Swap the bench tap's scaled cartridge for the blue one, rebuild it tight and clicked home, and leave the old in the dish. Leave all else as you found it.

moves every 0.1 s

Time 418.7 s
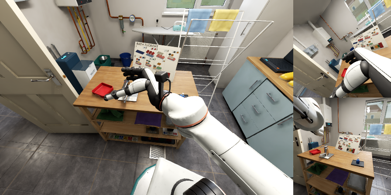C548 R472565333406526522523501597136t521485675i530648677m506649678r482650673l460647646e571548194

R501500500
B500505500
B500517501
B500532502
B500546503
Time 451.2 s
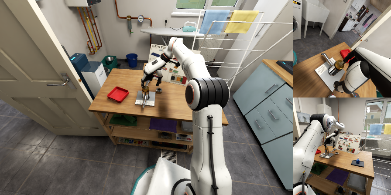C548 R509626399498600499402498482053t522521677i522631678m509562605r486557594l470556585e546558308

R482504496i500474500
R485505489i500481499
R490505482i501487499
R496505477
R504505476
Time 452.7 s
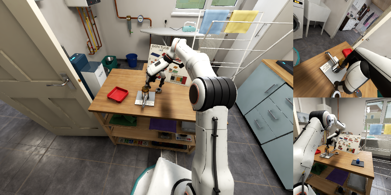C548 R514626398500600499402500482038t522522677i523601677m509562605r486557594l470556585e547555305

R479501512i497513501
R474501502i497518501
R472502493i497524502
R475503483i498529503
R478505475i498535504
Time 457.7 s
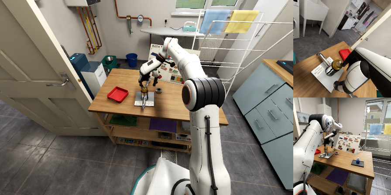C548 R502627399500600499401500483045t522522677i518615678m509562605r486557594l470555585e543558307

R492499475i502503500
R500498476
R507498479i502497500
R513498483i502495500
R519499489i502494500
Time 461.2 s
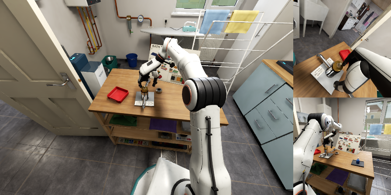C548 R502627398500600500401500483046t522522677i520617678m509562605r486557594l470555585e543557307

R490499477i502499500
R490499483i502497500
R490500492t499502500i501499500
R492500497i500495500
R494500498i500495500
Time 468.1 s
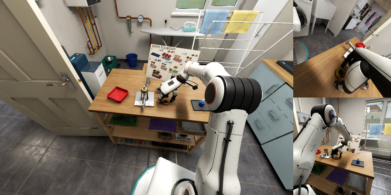C548 R538654382500600499402500482038t521526676i522608678m509562594r486560583l468559575e556551300

R499488499501500501500t501499500i500499500m499500509r500497509l502497508
R497478498504502502500t500511500i500492500
R494470498507504502500t500514500i500488500
R487464498511505502500t500513500i500488500l500500501
R479460499513506503500t500510500i500487500
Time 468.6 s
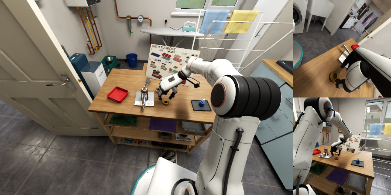C548 R536644383498600507401499485029t521531676i522602678m508561605r486557593l470556584e554543290

R473460500514507503500t500509500i500494500
R469462501515507502500t500508500i500494500
R465465501515507502500t500503500i500496500
R462468502515507502500t500499500i500497499
R460472503515507502500t501507498i501490497m500500498r500500498l501500498
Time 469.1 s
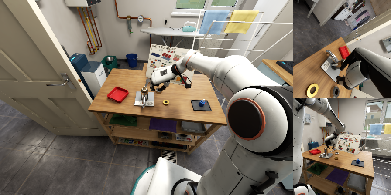C548 R517623386497593536400497499013t521541677i522591678m508562605r486557594l470556585e548533269

R458476503515507501500t500502500i499499500m500500501r500500501l501500500
R460482502514506501500t500505499i500495499m500500499r500500499l501500499
R464489502513505501500t501509498i502490498m500500496r500501496l500501497
R473498502510504501500t499498501i500502501m499500501r500500501l500500501
R483506501507503500500t499496501
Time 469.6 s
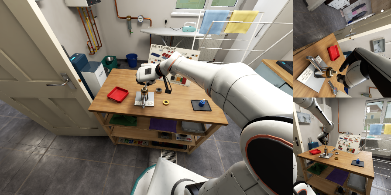C548 R499614389502584555401496509000t522550675i524581676m509562602r486557591l470556582e545530257

R493507500505501500500l500500502
Ri500503500l500500501
hold
hold
Rl501500500
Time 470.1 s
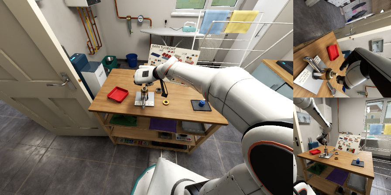C548 R496616390503581559401495511010t521544676i523589678m508562606r486557594l470556585e545530256

hold
R500500499i500501500m499500500
hold
R501500499
Ri500501500
Ri500501500
Ri501501500m499500499
R501500501
R501503505i501501500
R502506507500501500500m499500500
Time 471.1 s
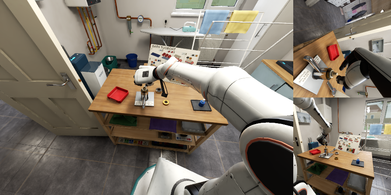C548 R496617390503581559401495511010t521544676i525588678m506562606r486557594l470556585e545530257

R502510505i501501500
R501512501t500503500i500500501
R500511499t500509500i500494500
R500507499t500504500i500492500
R501502499t500504500i500496500m499500500
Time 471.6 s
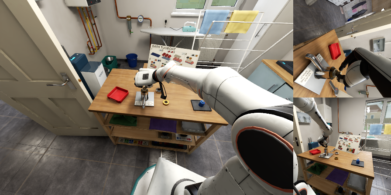C548 R496623392503581559401496512002t521549676i526584678m506562606r486557594l470556585e544531260

Rt500498500i501497500
Rt501505499i501496499m499500499r500500499l500500499
Rt502515496i503486495m500500495r500500496l500500496
Rt500502500i500499500m500499500r499500500l500499500
Rt500504499i499498499r499500500l500500501
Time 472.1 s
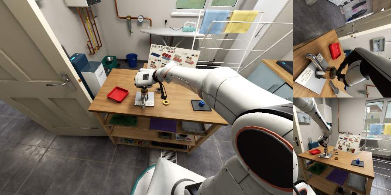C548 R496623392503581559401495512000t522551676i528579678m505562604r486557593l470555583e544531260

Rt502518494i500484494m501500499r500501498l500500499
Rt504532487i503470486m502500495r500500496l501501496
Rt504536484i503467483r500500496
Rt505536484m502500495r500500496l501501496
Rm501500496r500501496l501501497
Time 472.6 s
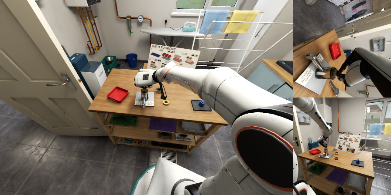C548 R496623392503581559401496512000t519553676i523577676m508562599r486557588l470557579e544531260

Ri507468484m501500496r500501496l501501497
Rm500500496r500501496l500501497
Rm500500496r500501496l500501497
Ri506468484m501500496r500501496l500501497
R501494500m501500496l500501497
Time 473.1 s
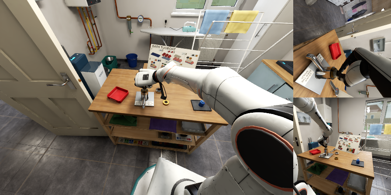C548 R496623392503581559401495512000t519553676i524577677m509563593r486558582l469558574e544531260

R501491500m501501496r499502498
R501488499
R501486499
R501480498m500501499r500502499
R500477498500500500500
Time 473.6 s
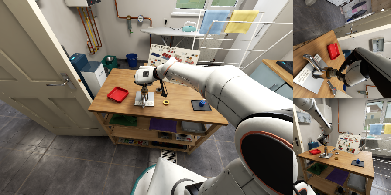C548 R496618392503581559401495512000t520553676i525577677m510564590r486560580l469559573e544530259

R497472499
R489472501500498500500
R474478502501495500500
R460503504500493500500
R452516507499493500500
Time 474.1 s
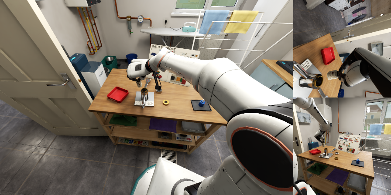C548 R483610395499581559400495505000t517554675i525577677m510564589r486561580l469559572e543531261

R451517507500492500500
R451518506500491500500t510534485i505467483
R452521506500491501500
R453523506500492501500
R455523506501492501500
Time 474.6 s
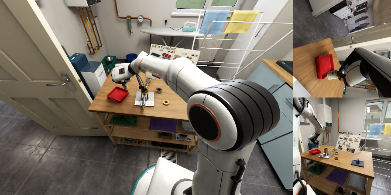C548 R456620399491581557401496490000t517554675i524577677m510564589r486561580l469559572e534537276

R460523505501492501500t511534485
R468521503501493501500
R478518502500495501500
R488513500500497501500
R496508499
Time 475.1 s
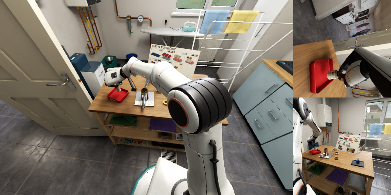C548 R443629401486581557402496481000t517554675i524577677m510564589r486561580l469559572e527543286

hold
R501500499500500501500t512535485i506467484
hold
hold
R499501499498500500500
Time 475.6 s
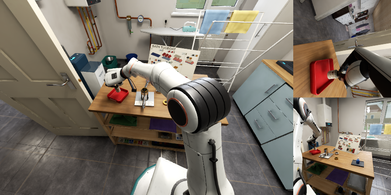C548 R442630401485581557402495481000t518554675i523577677m510564589r486561580l469559572e526544287

R499504499495500499500
R499508500491500499500
R500511501488500498500
R501512502487500498500
R501512501489500499500
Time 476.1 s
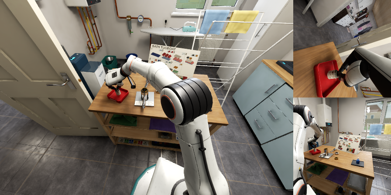C548 R442636401488591540402494482000t518554675i523578677m510564589r486561580l469559572e524549294

R500512500494500500500
R500512499498500500500
R500510499
R500506499
hold
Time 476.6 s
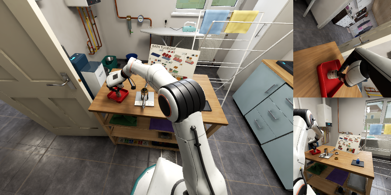C548 R442641401488592537402494482000t518554675i523578677m510564589r486561580l469559572e523553298

R501502498
hold
hold
R500501499t510527490i505475489
Rt503509497i501491497
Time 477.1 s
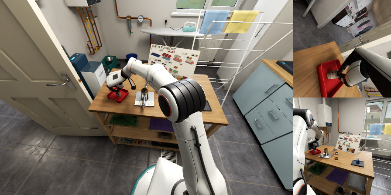C548 R442641401487592537402494482000t518554675i526578677m510564589r486561580l469559572e523553298

R500500499t500499500i499500500
R501500499t499498500i497501500
Rt500499500i499502500
Rt501499500i500502500
Rt501494500i499506500m500499502r500499502l500499502
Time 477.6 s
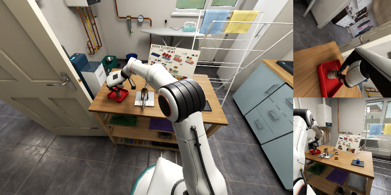C548 R442641401488592537402494482001t517551675i523581677m510564589r486561580l469559572e523553298

Rt503487501i498514500m499501505r500500505
Rt503488501m499499507r500499506l501497507
Rt503493501m499498511r500495506l501499505
R500498498r500496506
R500497498m500500503r500499506l501498504
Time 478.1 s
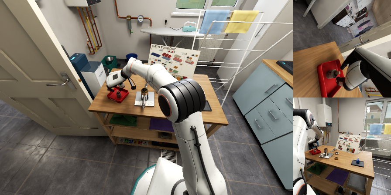C548 R442641401488592537402494482019t521538677i521595678m509562601r486556589l469557579e523553298

Rm500500503r500501505l501498504
R501498499i500499500m500500503r500500503l501499504
Rm500500503r500500502
Rm500500503l500501502
R501495499t500493500i500506500l500500501
R503488499i500507500
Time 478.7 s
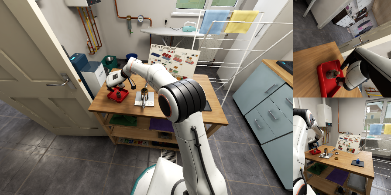C548 R442640401488592537402494482019t521538677i521595678m509561605r486557594l470556584e523552297

R508480498500502500500t500494500
R517474497499506499500
R528472495497509499500
R539475493496511499500
R547479493496512499500
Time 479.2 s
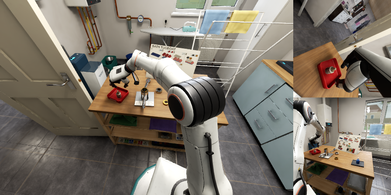C548 R454628399492593535400494494029t521531677i522602678m509562606r486557594l470555584e529545290

R550484493496512499500
R551488492496512499500
R552492492496512499500
R552493492496512499500
R552495492496512499500
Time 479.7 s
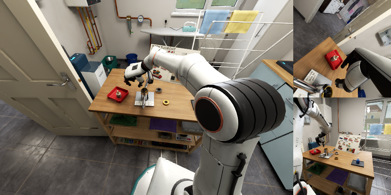C548 R481622395500595530402494517029t521531677i522602678m509562606r486557594l470555584e539537278

R552497492496512499500
R554498492496512499500
R554499493496512499500
R553500493496512499500
R552501492495512500500
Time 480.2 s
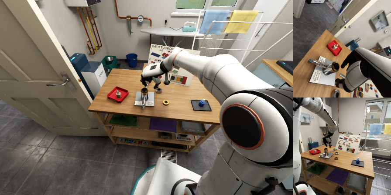C548 R507621392504597524407495537029t521531677i522602678m509562606r486557594l470555584e545533269

R553501492495512500500
R553502493496512500500
R554503493496512500500
R554503492496512500500
R554504492496512501500
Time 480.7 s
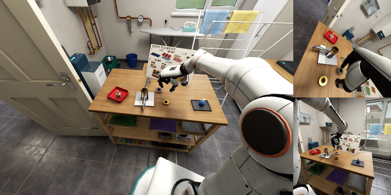C548 R538623387507599514419497559029t521531677i522602678m509562606r486557594l470555584e550532264

R554504492497512501500
R554504493497512501500
R553505493497512501500
R553507493496512501500
R553507492496512501500
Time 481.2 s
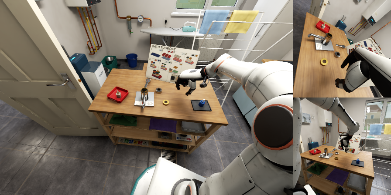C548 R566626383505600507434498575029t521531677i522602678m509562606r486557594l470555584e555532264

R553507493497512501500
R553507493498512501500
R552508493498512501500
R549508493498511502500
R544508493498510502500
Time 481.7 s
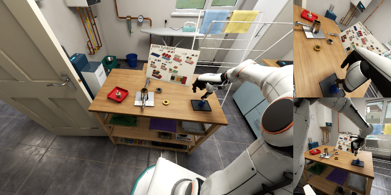C548 R594630379501600502452499588029t521531677i522602678m509562606r486557594l470555584e562534267

R535508495498508501500
R524508496499506500500
R513505498
R504503498500501499500
R500500499
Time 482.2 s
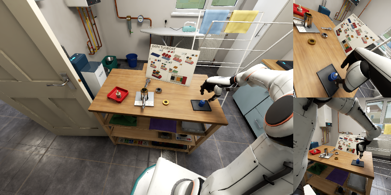C548 R605634377499600500461499592029t521531677i522602678m509562606r486557594l470555584e566535269

hold
hold
R500499499
R500500499
R498504497500501500500
R496509495499502500500
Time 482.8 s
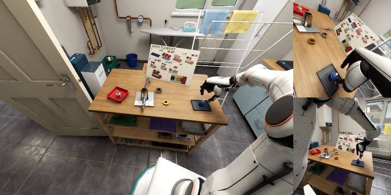C548 R605634377500600500461500592029t521531677i522602678m509562606r486557594l470555584e566535269

R496516495500503499500
R498522497500503499500
R499521498
R499516499t501505500i500498500
R500509499t501507500i500493500
